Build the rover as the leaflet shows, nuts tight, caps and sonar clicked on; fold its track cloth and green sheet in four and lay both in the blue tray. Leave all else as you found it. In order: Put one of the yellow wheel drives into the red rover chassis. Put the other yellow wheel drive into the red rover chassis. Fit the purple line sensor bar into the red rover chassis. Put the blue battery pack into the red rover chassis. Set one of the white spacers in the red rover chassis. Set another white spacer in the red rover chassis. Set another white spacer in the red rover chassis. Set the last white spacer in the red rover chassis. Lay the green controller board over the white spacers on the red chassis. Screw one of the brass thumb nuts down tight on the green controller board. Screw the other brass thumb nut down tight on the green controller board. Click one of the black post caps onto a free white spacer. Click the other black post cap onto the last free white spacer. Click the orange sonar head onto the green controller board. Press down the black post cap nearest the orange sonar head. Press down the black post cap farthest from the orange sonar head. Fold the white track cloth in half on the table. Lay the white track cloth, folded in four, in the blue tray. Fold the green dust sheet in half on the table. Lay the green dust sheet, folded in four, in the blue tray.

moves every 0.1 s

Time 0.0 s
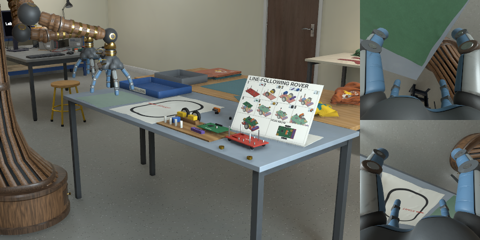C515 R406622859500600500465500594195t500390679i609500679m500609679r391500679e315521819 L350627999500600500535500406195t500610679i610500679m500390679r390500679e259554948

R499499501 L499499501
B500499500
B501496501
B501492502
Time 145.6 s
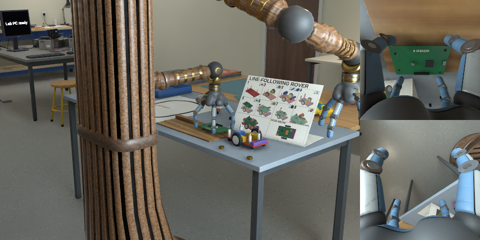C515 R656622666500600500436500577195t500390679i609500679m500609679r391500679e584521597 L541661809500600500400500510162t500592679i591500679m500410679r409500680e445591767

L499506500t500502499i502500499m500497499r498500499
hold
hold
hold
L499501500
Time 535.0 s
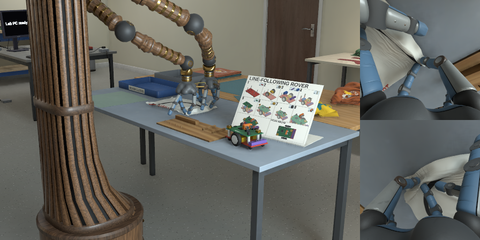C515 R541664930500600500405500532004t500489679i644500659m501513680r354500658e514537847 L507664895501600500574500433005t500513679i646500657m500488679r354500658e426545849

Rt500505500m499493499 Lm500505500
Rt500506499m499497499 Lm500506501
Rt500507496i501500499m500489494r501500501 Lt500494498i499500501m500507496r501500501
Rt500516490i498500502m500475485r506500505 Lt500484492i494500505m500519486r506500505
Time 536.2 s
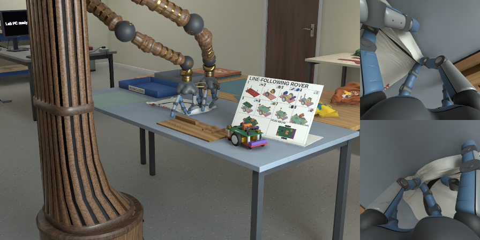C515 R541664930500600500405500532000t500491679i627500672m500511680r374500672e514537847 L508664896500600500574500433000t500512678i626500671m500493678r374500672e426545849

Rr509500505 Li493500504r509500505
Ri495500502r506500503 Li494500503
R499502500i495500502r504500502 Li494500503
Ri494500503r503500501 Li495500503r503500501
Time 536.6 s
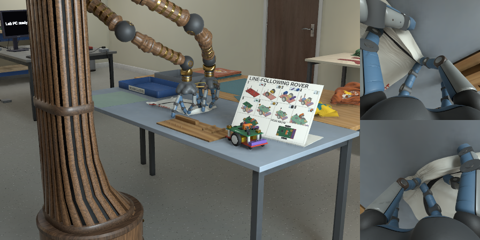C515 R541664930500600500405500532000t500491679i620500675m500511680r381500676e514537847 L508664896501600500574500433000t500512678i619500675m500493678r381500676e426545849

Ri495500502r503500501
Li497500502r503500501
hold
Lr501500500
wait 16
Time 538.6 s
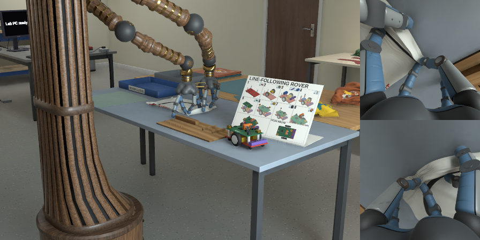C515 R541664930500600500405500532000t500491679i615500677m500511680r384500677e514537847 L508664896501600500574500433000t500512678i616500677m500493678r385500677e426545849

R499496499 L497496501
R498489499 L497489501
R498480500 L497481500
R497473500 L497474500
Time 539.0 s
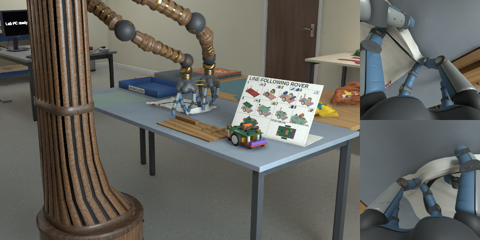C515 R541660930500600500405500532000t500491679i615500677m500510680r384500677e517534844 L507660896500600500574500433000t500512678i615500677m500493678r385500677e426544846

R497469501e510482495 L496470501e505485491
R497467502e510481497 L495468504
R496466504e509482497 L494467505
R494467506500501500500e507485499 L493468507
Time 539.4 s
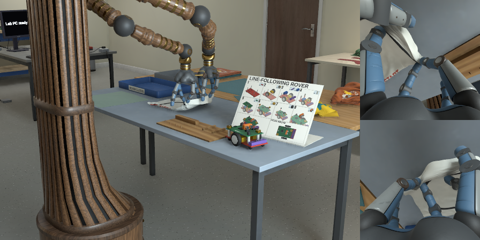C515 R540646931500600500405500532000t500491679i616500677m500510680r384500677e523525841 L506646897501600500574499433000t500512678i615500677m500493678r385500677e426537840

R493467507500502500500e506484500 L492467507
R493467507e506483501 L491467508
R492467507500502501500e505484502 L490468509
R492467507 L490469509
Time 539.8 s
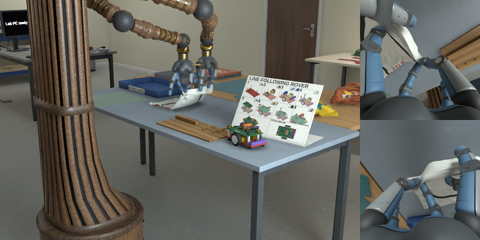C515 R537632934500600500406500535000t500491679i616500677m500510680r384500677e526517840 L502632901501600500574499433000t500512678i615500677m500493678r385500677e426531835

R492468508499502500500 L490469509
R492469508499503500500 L489470510500501501500
R491469508500503500500 L488470511
R490469508500503500500e503483505 L487470512500501501500
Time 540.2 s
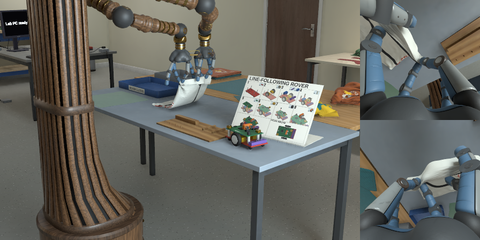C515 R535620937500600500408500539000t500491679i616500677m500511680r384500677e528510840 L499620905501600500574499432000t500512678i615500677m500493678r385500677e426526832

R489470509500503501500 L486470513500501501500
R490470510500503501500 L486470513500502500500e506487500
R490472509500504500500 L487473512500502500500
R490476508500504500500 L488477511500502501500
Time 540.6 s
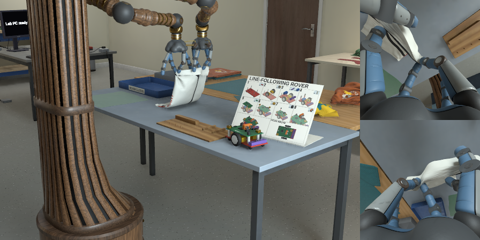C515 R530605941500600500410500544000t500491679i616500677m501511680r384500677e529503842 L493605911501600500572499430000t500512678i615500677m499493678r385500677e427521830

R492482506499503500500 L489482510
R494486505 L492487507
R496493503500501500500 L495493503
hold
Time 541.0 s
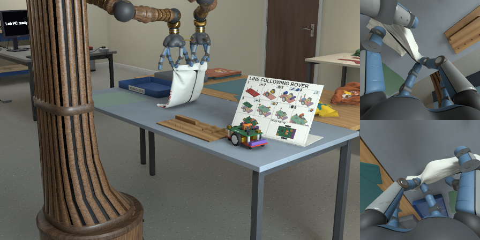C515 R528599944500600500412500547000t500491679i616500677m501511680r384500677e529500843 L490600914500600500571500430000t500512678i615500677m499493678r385500677e428519830

hold
L499500500
hold
hold
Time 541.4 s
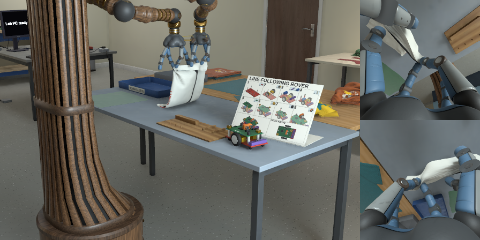C515 R528600943500600500412500547000t500491679i616500677m501511680r384500677e529501843 L490600914500600500571500430000t500512678i615500677m499493678r385500677e428519830

hold
R499499501
L498499500
hold
R498499500
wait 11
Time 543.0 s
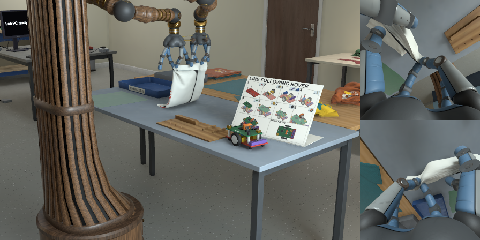C515 R528600944500600500412500547000t500491679i616500677m501511680r384500677e529501843 L490600914500600500571500430000t500512678i615500677m499493678r385500677e428519830

R498493500500502500500 L496493502500502500500
R497486499500504500500e501493501 L493486505500504500500
R496480498500506500500e502489500 L490479507500505500500
R496475498500508500500e503487497 L488473508500506500500e503499503
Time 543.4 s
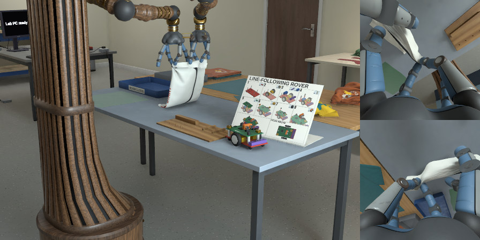C515 R528595943500600500415500552000t500491679i616500677m501511680r384500677e529497842 L488594916500600500567500426000t500512678i615500677m499493678r385500677e428517830

R496471497500510500500 L487470510500508500500e504500505
R495471495500512500500 L486470511500510500500e506496506
R496473494500512500500 L487472511500510500500
R497476492500513500500 L488476511500510501500e507502509
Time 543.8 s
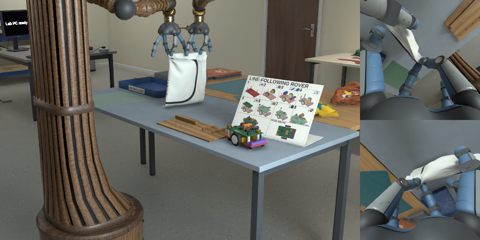C515 R526583941500600501425500566000t500491679i616500677m501511680r384500677e531490839 L482581921501600500556500417000t500512678i615500677m499493678r385500677e429516830

R498479490499514500500 L490478511500511501500e507505511
R498481489499514500500 L490480510500512500500
R498481489500514500500 L491482510500513500500
R496483487500515500500 L491483511500513501500
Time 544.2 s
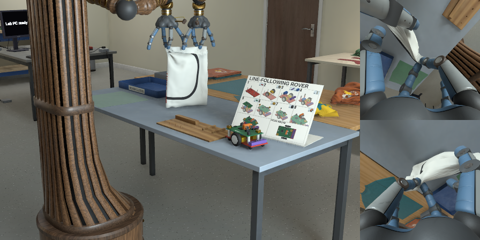C515 R526574937500600501441500581000t500491679i616500677m501511680r384500677e533486834 L479572925501600500540500408000t500512678i615500677m499493678r385500677e431517833

R496484486499516500500 L492483511500513501500
R497485487499516500500e502491490 L493484511499514500500e512485509
R495486487500516500500e502491489 L494486511499514500500e512484509
R495487486500516501500e502493488 L494486512500514500500e509493509
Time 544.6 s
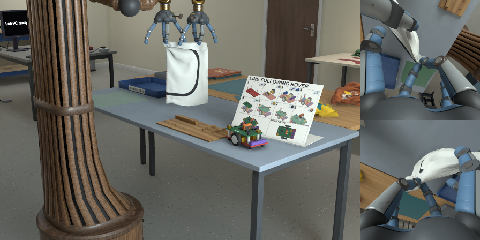C515 R525567930501600500463500593000t500491679i616500677m501511680r384500677e534481828 L477566930500600500519499402000t500512678i615500677m499493678r385500677e435512836

R494488486500516501500 L495487511501514500500e508498511
R494488486500516500500 L496487510500514500500e509496512
R493489486499515500500 L497489510500513501500e510487510
R493491487499515500500 L498490511500513500500e511475507
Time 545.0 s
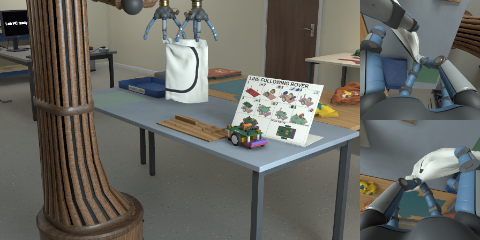C515 R522563924500600500487500599000t500491679i616500677m502510680r384500677e535478822 L476560935500600500497500400000t500512678i615500677m498493678r385500677e438509839

R492492487500515500500m498463472 L499491510500513500500e510473506
R491491487500515500500 L499491510501513500500e508484508
R491491487499516500500 L500490509501513500500e507494510
R490492488499516501500 L500491509500513500500e507495510
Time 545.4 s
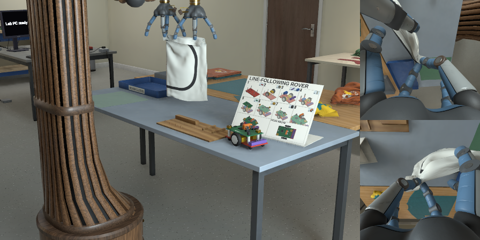C515 R519559918501600500511500599000t500491679i616500677m502510680r384500677e535475817 L476557939500600500477500403000t500512678i615500677m498493678r385500677e441501842

R490492489500515501500 L501492509500513500500e508485510
R490493489500515500500 L502493509500513500500e508479509
R489494489500515500500 L502493507500513500500e506484507
R489494489500515500500 L502493507501512500500
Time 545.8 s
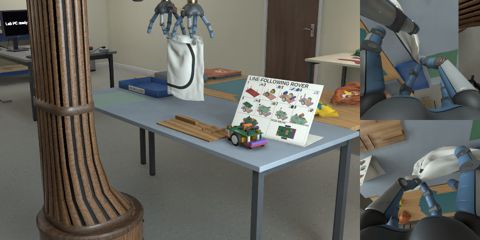C515 R515557913500600501535499594000t500491679i616500677m502510680r384500677e535472812 L478554943500600500457500410000t500512678i615500677m498493678r385500677e444494845

R490495490499514500500 L503495507501511500500
R490496492499512500500 L502496506500510500500
R492497494500509500500 L502497505500508499500
R493498496500506501500 L501498503500506499500
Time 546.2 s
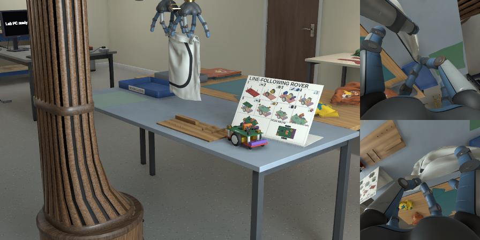C515 R512555910501600500552499586000t500491679i616500677m502510680r384500677e535471809 L480552945500600500444500417000t500512678i615500677m498493678r385500677e446494847

R496499498500503501500
R498499499500501500500
hold
L498499501
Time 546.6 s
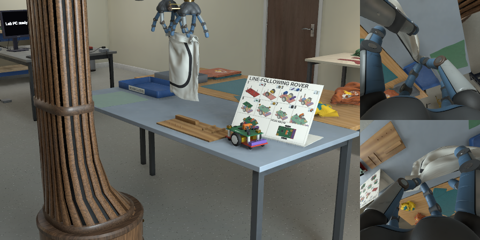C515 R511555909500600500554500584000t500491679i616500677m502510680r384500677e535471809 L480552946500600500441500419000t500512678i615500677m498493678r385500677e446494847

hold
hold
hold
hold
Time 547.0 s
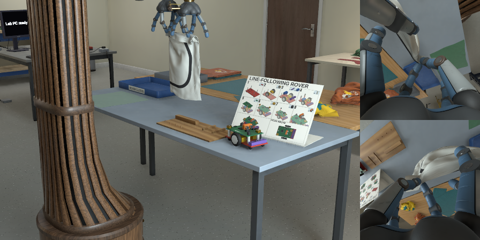C515 R511555909500600500554500584000t500491679i616500677m502510680r384500677e535471809 L480552946500600500442500419000t500512678i615500677m498493678r385500677e446494848

hold
L497499501
R498499500
hold
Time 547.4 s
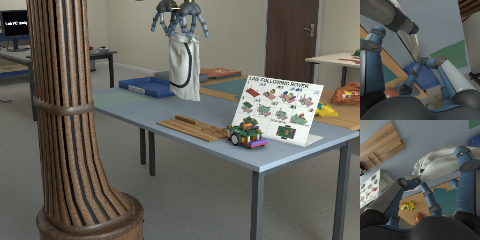C515 R511555909500600500554500584000t500491679i616500677m502510680r384500677e535471809 L480552946500600500442500419000t500512678i615500677m498493678r385500677e446494848

L498499500
hold
hold
hold
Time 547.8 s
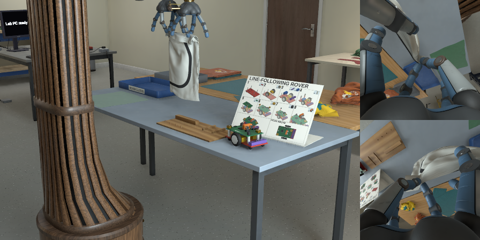C515 R511555909500600500554500584000t500491679i616500677m502510680r384500677e535471809 L480552946500600500442500419000t500512678i615500677m498493678r385500677e446494848

hold
hold
hold
hold
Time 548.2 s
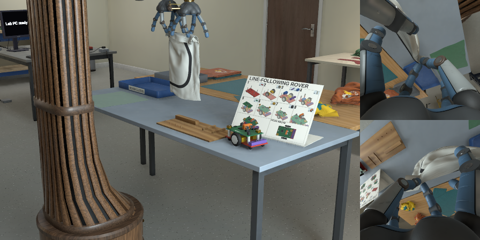C515 R511555909500600500554500584000t500491679i616500677m502510680r384500677e535471809 L480552946500600500442500419000t500512678i615500677m498493678r385500677e446494848

hold
B500502500
B500507500
B500516500
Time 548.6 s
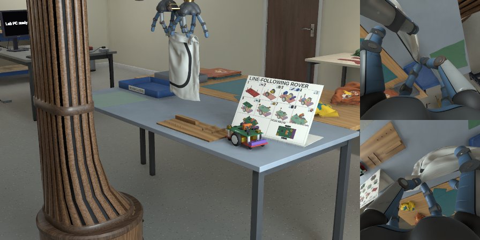C515 R511555910500600501554500584000t500491679i616500677m502510680r384500677e535471810 L479552946500600500442500419000t500512678i615500677m498493678r385500677e445494849

B500526500
B500534500
R495498503499500499500 B500541500
R497499501 B500549500
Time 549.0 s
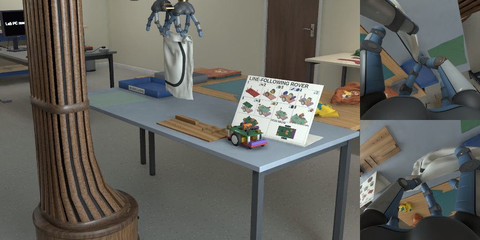C515 R501555921500600500554500584000t500491679i616500677m502510680r384500677e525471822 L470552958500600500442500419000t500512678i615500677m498493678r385500677e436494860

B500555500
B500559500
B500562500
B500566500
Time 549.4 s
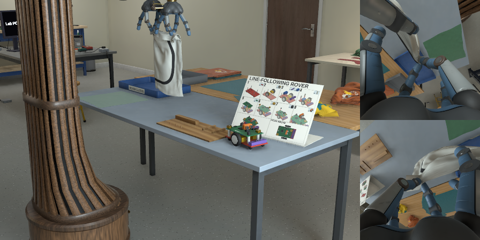C515 R484555941500600500554500584000t500491679i616500677m502510680r384500677e509471841 L453552978500600500442500419000t500512678i615500677m498493678r385500677e419494880

B500568500
B500568499
B500567500
B500565500
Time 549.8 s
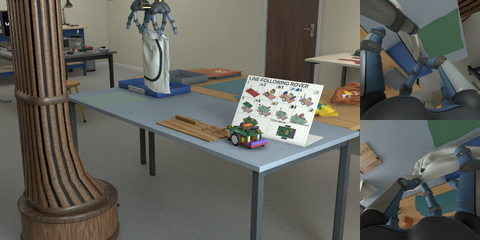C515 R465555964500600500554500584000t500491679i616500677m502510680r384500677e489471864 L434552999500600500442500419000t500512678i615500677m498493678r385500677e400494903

B500561500
B500557500
B500551500
B500545500
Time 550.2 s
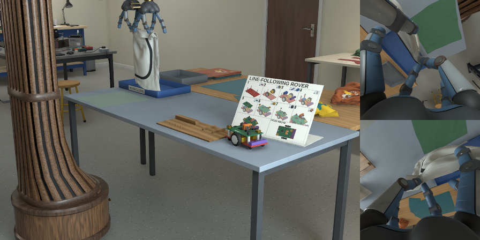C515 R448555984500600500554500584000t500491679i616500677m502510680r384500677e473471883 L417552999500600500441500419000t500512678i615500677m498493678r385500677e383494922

B500538500
B500530500
B500521500
B500513500
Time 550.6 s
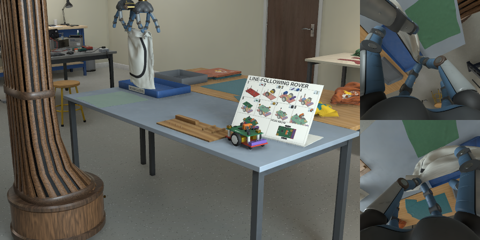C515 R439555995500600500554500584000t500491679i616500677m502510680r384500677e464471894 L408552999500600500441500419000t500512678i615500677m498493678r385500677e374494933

hold
hold
B500500500
hold
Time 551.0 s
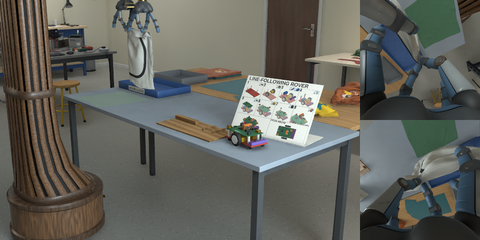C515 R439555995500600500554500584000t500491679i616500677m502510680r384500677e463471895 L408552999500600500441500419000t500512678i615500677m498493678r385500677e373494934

hold
hold
hold
hold
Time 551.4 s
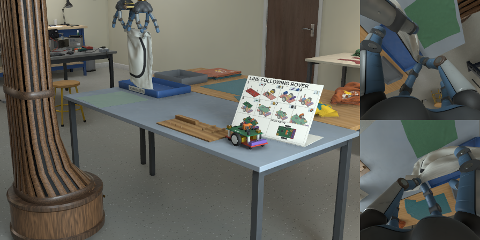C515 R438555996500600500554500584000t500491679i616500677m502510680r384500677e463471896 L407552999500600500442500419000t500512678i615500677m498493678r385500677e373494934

hold
hold
hold
hold
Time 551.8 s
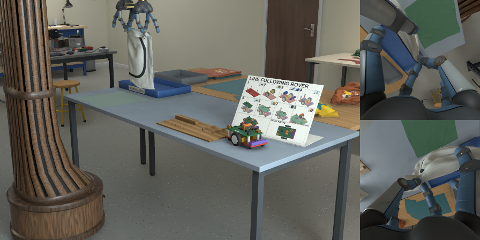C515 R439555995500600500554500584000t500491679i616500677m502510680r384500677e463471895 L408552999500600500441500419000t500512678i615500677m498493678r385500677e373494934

hold
hold
hold
hold
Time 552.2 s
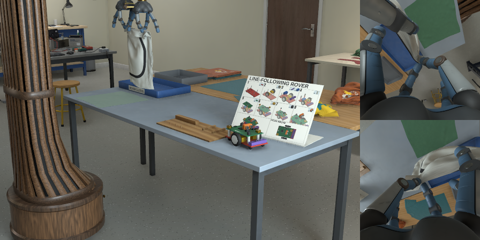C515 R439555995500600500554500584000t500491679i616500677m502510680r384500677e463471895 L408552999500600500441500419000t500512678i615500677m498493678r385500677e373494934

hold
hold
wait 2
R497503502 L497504503
R497507505 L496509505
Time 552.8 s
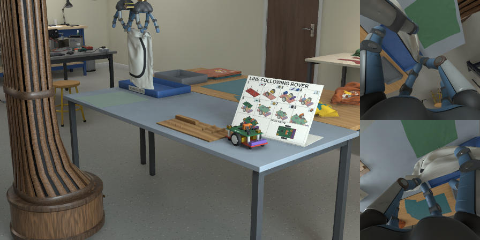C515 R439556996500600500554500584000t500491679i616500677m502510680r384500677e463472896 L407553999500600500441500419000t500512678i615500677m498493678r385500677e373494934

R497511508 L496514508
R498514510 L497517511
R500515512 L499519512
R501514512 L502518513
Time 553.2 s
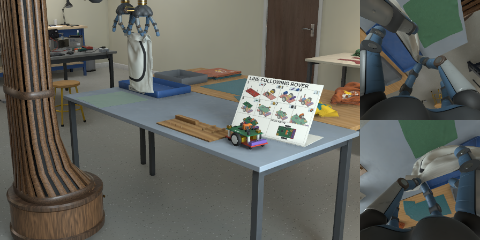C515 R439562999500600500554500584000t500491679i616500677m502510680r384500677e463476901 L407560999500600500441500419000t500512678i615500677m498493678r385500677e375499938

R505511513 L505514514
R509509514501500499500e499506510 L508511514501500499500e506504516
R511508515502500498500e499504510 L511509515502500498500e506502516
R513507516502500497500e499507511 L513508516502500497500
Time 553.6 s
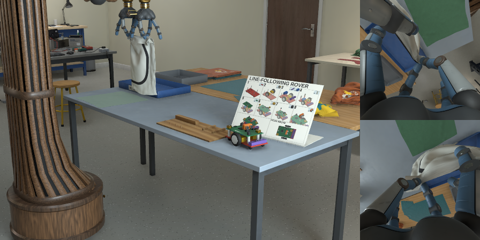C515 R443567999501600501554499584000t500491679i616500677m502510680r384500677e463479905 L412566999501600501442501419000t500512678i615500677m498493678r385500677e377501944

R515506516502500497500e499507510 L515507517503500497500
R516506517503500497500e499507509 L516507517503500497500
R516506516503500497500e499506508 L515507516503500497500
R516506515503500497500e499505507 L515506515502500496500
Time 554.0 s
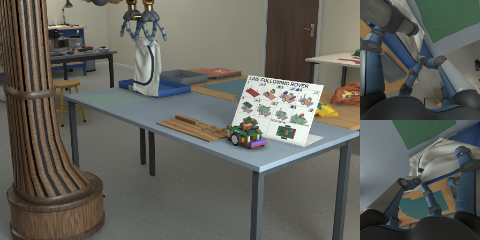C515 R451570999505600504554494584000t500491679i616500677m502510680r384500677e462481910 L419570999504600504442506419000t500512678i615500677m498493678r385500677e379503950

R516505514503500496500 L516506515503500496500
R515504515503500496500 L515505515503500496500
R515505515503500496500 L515506514503500496500
R515507514503500496500 L515507514503500496500
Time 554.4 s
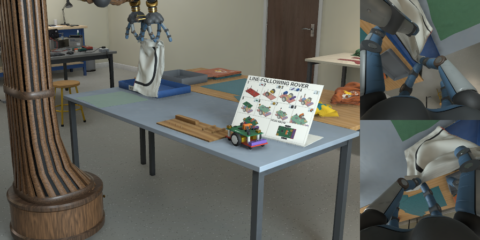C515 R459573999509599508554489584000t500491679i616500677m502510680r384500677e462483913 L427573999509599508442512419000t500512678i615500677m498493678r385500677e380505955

R514508513503500496500e499505507 L514508514503500496500
R513509513503500496500 L513509513503500496500e502505512
R512510512503499496500 L512511512503500496500e501505511
R512512511503500497500 L511512512503500496500e501507512
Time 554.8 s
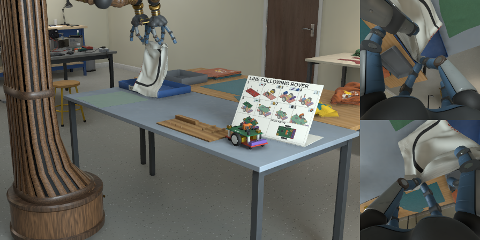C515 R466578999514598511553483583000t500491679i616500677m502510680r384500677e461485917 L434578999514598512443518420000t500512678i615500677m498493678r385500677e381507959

R512515511503500497500 L511515511503500497500
R511516511503500497500 L511515511503500497500
R511516511503500496500 L511516511503500496500
R511516511503500496500 L511517511503500496500
